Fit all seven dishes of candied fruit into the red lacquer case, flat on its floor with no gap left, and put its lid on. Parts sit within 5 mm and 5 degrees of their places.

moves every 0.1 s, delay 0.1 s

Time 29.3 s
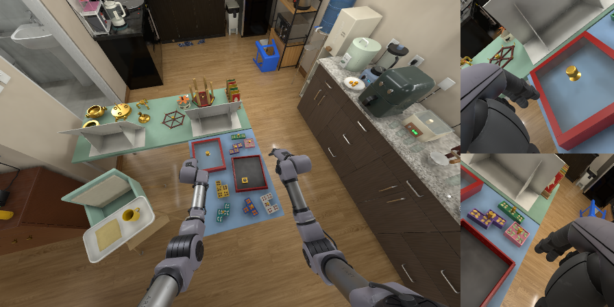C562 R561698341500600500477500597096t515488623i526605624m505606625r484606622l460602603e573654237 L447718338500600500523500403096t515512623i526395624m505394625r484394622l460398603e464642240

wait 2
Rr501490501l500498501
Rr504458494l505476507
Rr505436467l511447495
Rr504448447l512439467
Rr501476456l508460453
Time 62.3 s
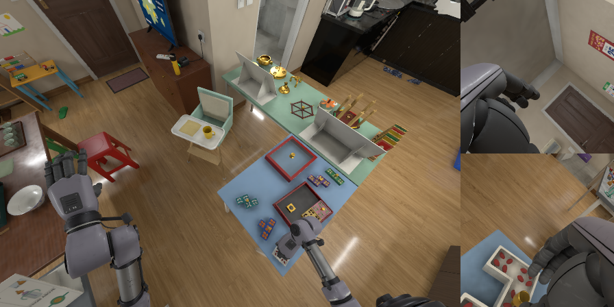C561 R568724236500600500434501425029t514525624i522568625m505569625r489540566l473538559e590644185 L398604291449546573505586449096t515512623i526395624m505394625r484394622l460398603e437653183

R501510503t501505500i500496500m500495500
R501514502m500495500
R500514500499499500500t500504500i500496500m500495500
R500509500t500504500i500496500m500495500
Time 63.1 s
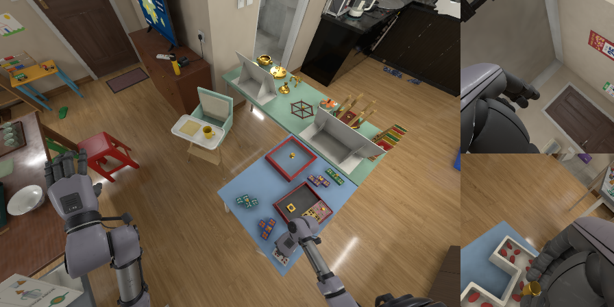C561 R568730237500600500434500424012t515533624i522561625m505559626r489540566l473538559e587646188 L398604291449546573505586449096t515512623i526395624m505394625r484394622l460398603e437653183

Rt499500500i500499500m500499499
Rt500509497i500496498m500496497r500500499l500500499
Rt502519493i499492497m500492495r500500497l500500497
Rt503526489i499488495m500488494
Rt503524490r500500497
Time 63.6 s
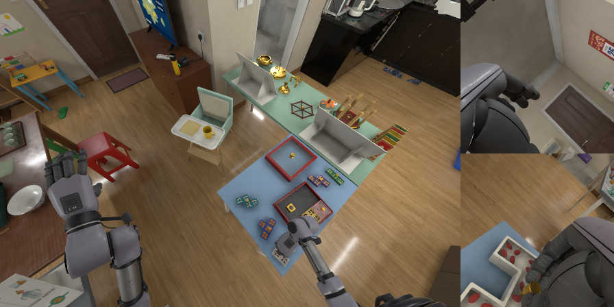C561 R568730237500600500434500424007t515535624i522559625m505557625r489540564l473538557e587646188 L398604291449546573505586449096t515512623i526395624m505394625r484394622l460398603e437653183

Rm500488494r500500497l500500498
Ri499488496l500500498
R500500500r500500497l500500498
R500499500r500501497l500501498
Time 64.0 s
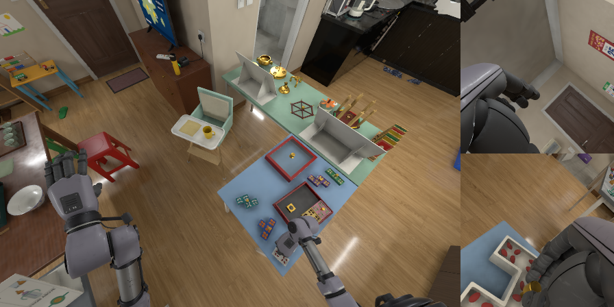C561 R568730237500600500434500424007t515536624i521559625m505557625r489540561l473538555e587646188 L398603291449546573505586449096t515512623i526395624m505394625r484394622l460398603e437653183

R500493500
R500484500r500501497l500501498
R504473504500503500500
R508464509500507500500
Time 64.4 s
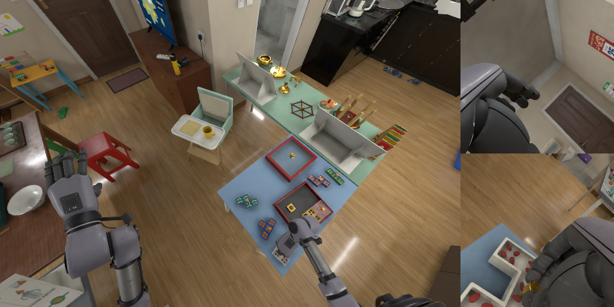C561 R568725237500600500434500425007t515536624i522559625m505557625r488541557l473539553e591644186 L398603291449546573505586449096t515512623i526395624m505394625r484394622l460398603e437653183

R516466520500514500500i499487495r500501499l500501499
R522475529499522500500
R527486536499527500500
R530494539499530500500
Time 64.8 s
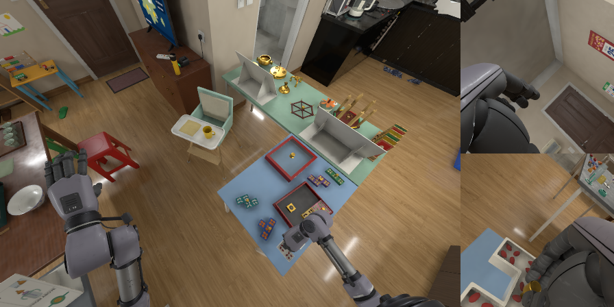C561 R575713247501600499418500443006t515536624i522559625m505557625r488542556l472540552e615632194 L398603291449546573505586449096t515512623i526395624m505394625r484394622l460398603e437653183

R531499540499531501500
R532500541499531501500
R533500543500531500500
R533500542500531500500
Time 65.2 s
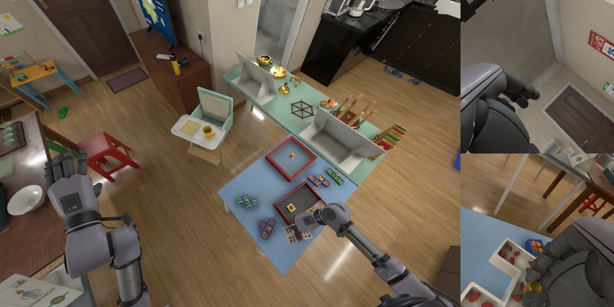C561 R588712263500600497401499483006t515536624i522559625m505557625r488542556l472540551e628621206 L398603291449546573505586449096t515512623i526395624m505394625r484394622l460398603e437653183

R532500540500531501500
R533500541500531500500
R532500541500530500500
R532500541500530500500
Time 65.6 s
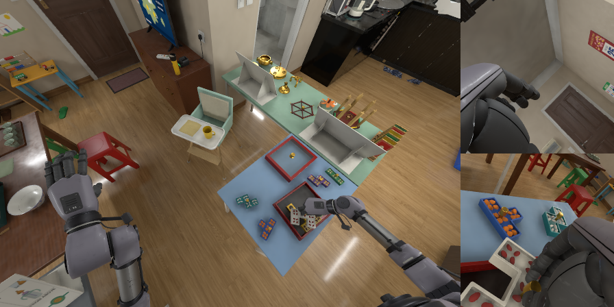C561 R601712280498600496404499527006t515536624i522559625m505557625r488542556l472540551e632617214 L398604291449546573505586449096t515512623i526395624m505394625r484394622l460398603e437653183

R533500541500531500500
R533501541501531500500
R531506538501530500500
R529512536500528500500
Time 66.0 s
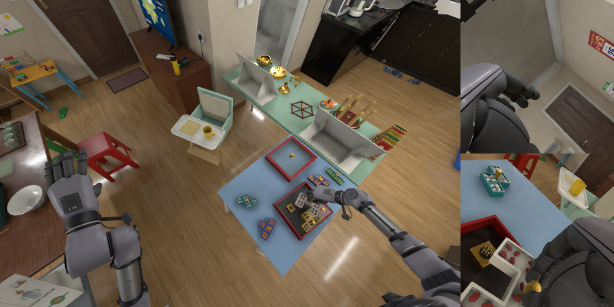C561 R614713297495600497424498565006t515536624i522559625m505557625r488542556l472540551e631619219 L398604291449546573505586449096t515512623i526395624m505394625r484394622l460398603e437653183

R521514527500521500500
R515514519501514500500
R508509509501507500500
hold
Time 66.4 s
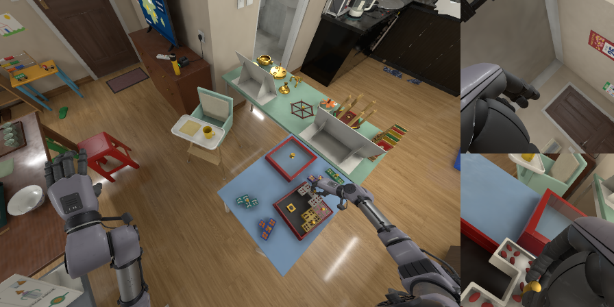C561 R622718307493600499444498583007t515536624i522559625m505557625r488542556l472540551e625626223 L398603291449546573505586449096t515512623i526395624m505394625r484394622l460398603e437653183

R501501501
hold
hold
hold
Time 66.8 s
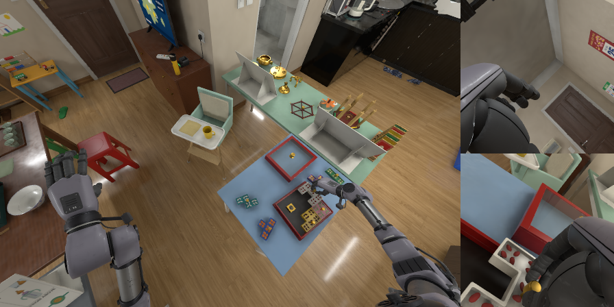C561 R622719307494600499445497584007t515536624i522559625m505557625r488542556l472540551e625626223 L398603291449546573505586449096t515512623i526395624m505394625r484394622l460398603e437653183

R500501499502500499500
R501504498503500499500
R501505498503500499500
R501503500502500500500
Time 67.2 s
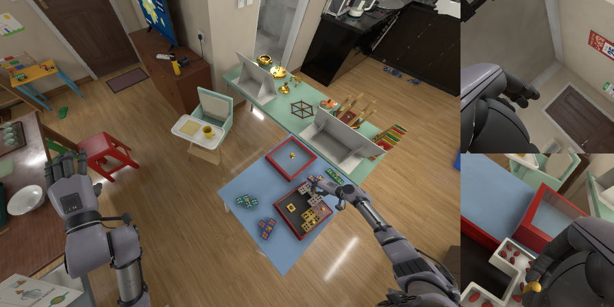C561 R623720306495600502445495583007t515536624i522559625m505557625r488542556l472540551e625627222 L398604291449546573505586449096t515512623i526395624m505394625r484394622l460398603e437653183

R500502501
R500503500
R500504500
R500503501
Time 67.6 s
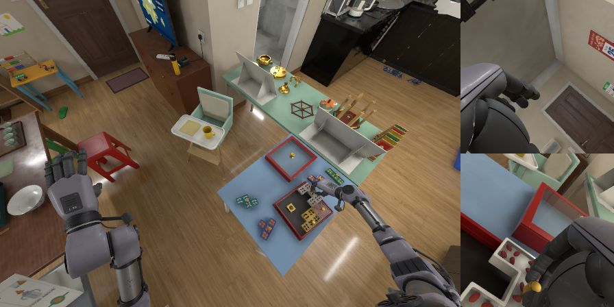C561 R623722307495600503445495583006t515536624i522559625m505557625r488542556l472540551e624627223 L398604291449546573505586449096t515512623i526395624m505394625r484394622l460398603e437653183

R499502501
R500503501
R500505500
R500505501
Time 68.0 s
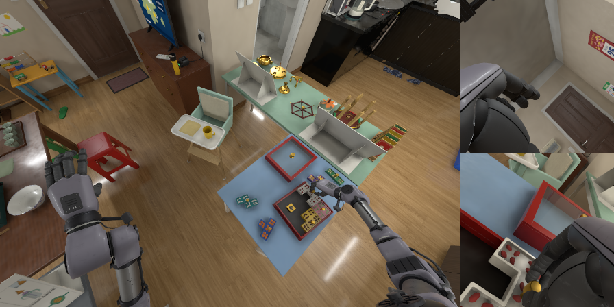C561 R623723307495600503445495583006t515536624i522559625m505557625r488542556l472540551e622629224 L398604291449546573505586449096t515512623i526395624m505394625r484394622l460398603e437653183

R500505500t503522491i499486494m500488495l500501499
R501505500
R501505501
R501505501
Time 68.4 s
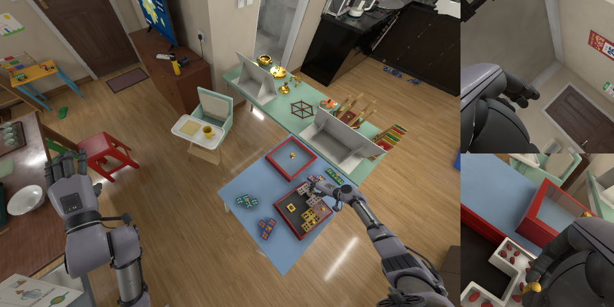C561 R623726307495600503445495583006t515536624i521559625m505556625r488542556l472541551e620630226 L398604291449546573505586449096t515512623i526395624m505394625r484394622l460398603e437653183

R500505501
R501505501
R500503502
hold
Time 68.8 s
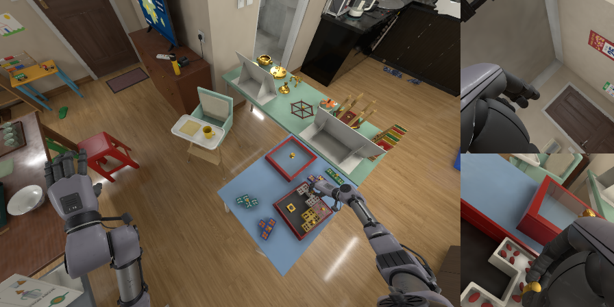C561 R623728308494600503445495583006t515536624i521558625m505556625r488542556l472541551e619632227 L398603291449546573505586449096t515512623i526395624m505394625r484394622l460398603e437653183

R500499500
hold
hold
hold
hold
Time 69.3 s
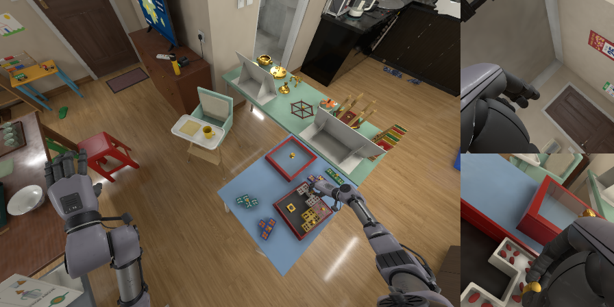C561 R623728307495600503445495583006t515536624i521559625m505556625r488542556l472541551e619631227 L398603291449546573505586449096t515512623i526395624m505394625r484394622l460398603e437653183

hold
R500501500t502515495i499491497m500493497
Rt500504499i500498499m500498499
R500500500t500499500i500501500m500501500
R501495500
R502474501i500501500m500501500
R502452501t500500499m500501500
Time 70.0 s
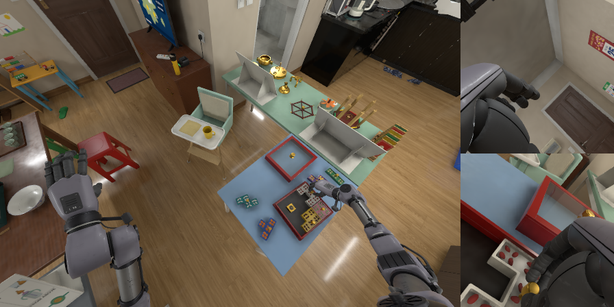C561 R623724308495600503445495583010t515534624i522560625m505558626r488542556l472541551e622629225 L398603291449546573505586449096t515512623i526395624m505394625r484394622l460398603e437653183

R502440500t500496500i500504500m500505500r500499502l500499502
R500441500t500492500i501508500m500509499r500499505l500499504
R498455500t500491501i501509501m500510500r500499505l500499504
R498469500i501505500m500507500r500499506l500499505
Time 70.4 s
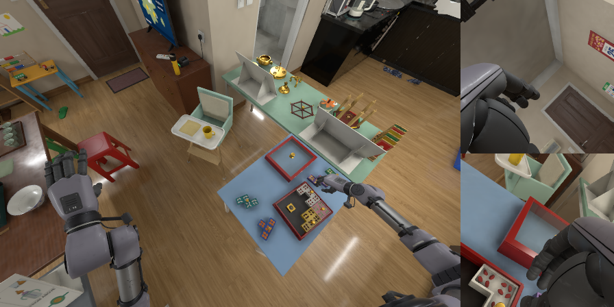C561 R623701308495600503445495583023t515528624i522567625m505566625r488541560l472540554e638606221 L398604291450546573505586449096t515512623i526395624m505394625r484394622l460398603e437653183

R498477500r500499505l500499504
R499478500r500499504l500499504
R500477500500499501500l500499503
R500482500500499500500r500500501
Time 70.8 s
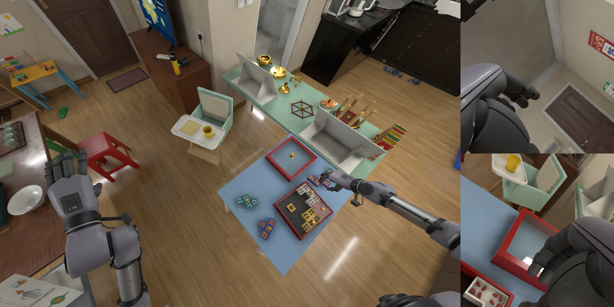C561 R623691307494600503445494583029t515525624i522569625m505569625r489540565l473538559e644587229 L398604291449546573505586449096t515512623i526395624m505394625r484394622l460398603e437653183

Rr500500501
hold
hold
hold
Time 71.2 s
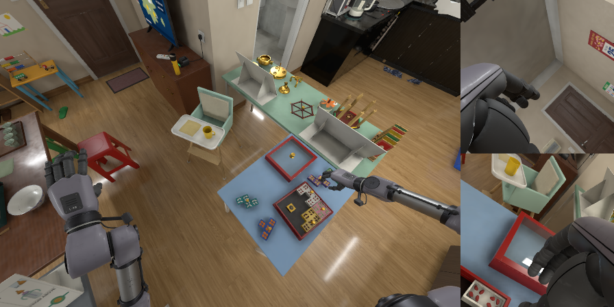C561 R623689307495600503445495583029t515525624i522569625m505569625r489540566l473538560e645581234 L398604291449546573505586449096t515512623i526395624m505394625r484394622l460398603e437653183

B500499503
B501497510
B501496516
B501497513
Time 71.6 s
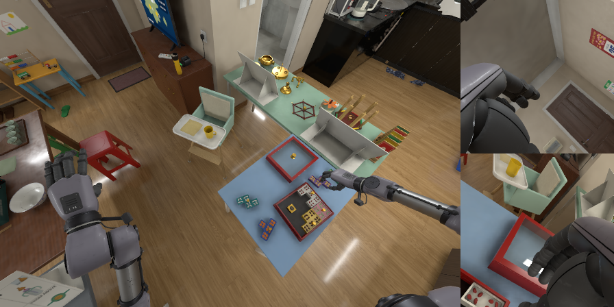C561 R622689309495600503443495582029t515525624i522569625m505569625r489540566l473538560e645581236 L397603290448546572506586449096t515512623i526395624m505394625r484394622l460398603e437653182

hold
hold
hold
hold
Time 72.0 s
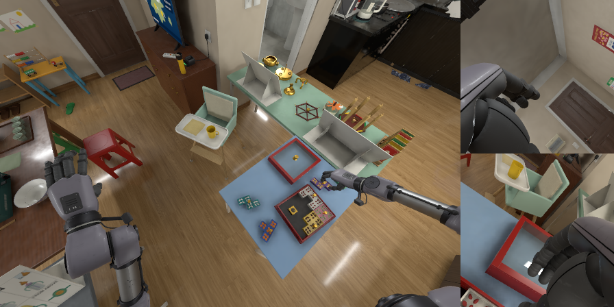C561 R623689307495600503445495583029t515525624i522569625m505569625r489540566l473538560e645581234 L398604291449546573505586449096t515512623i526395624m505394625r484394622l460398603e437653183

hold
R500501500 L500501500
R500505500e500505500 L500505500e500505500
R500513500e500512501 L500513500e500513500
R500521500e500524497 L500521500e500520499
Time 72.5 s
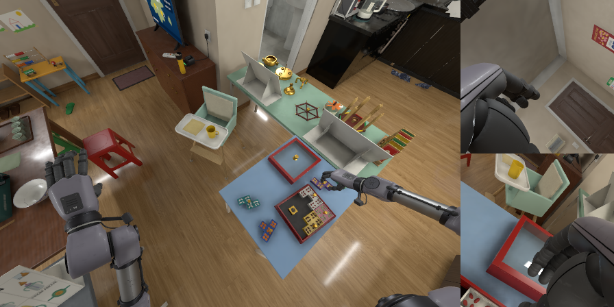C561 R623691307495600503444495583029t515525624i522569625m505569625r489540566l473538560e645583234 L398605291449546573505586449096t515512623i526395624m505394625r484394622l460398603e437654183

R500527500e500538487 L500527500e500522496
R499527500e499537488 L500526500e500521496
R499523500e499529494 L500523500e499521498
R500521501e500522499 L500521500e499521499
